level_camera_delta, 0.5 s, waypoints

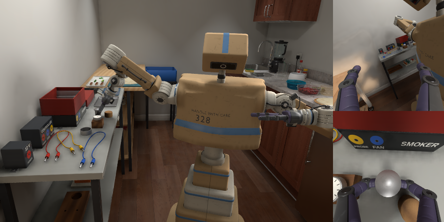R -389 495 1285, -53 85 -5, -10 0 99, 26, tips 0 -22 129, 0 20 129. L 355 310 833, -98 7 17, 18 27 95, 126, tips 0 75 146, 0 -74 147. Base. Camera 525, 1 34 94, 100 -3 0

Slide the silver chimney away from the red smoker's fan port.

R500500500500499500507t500496500i500505500 L500500500 B500500500
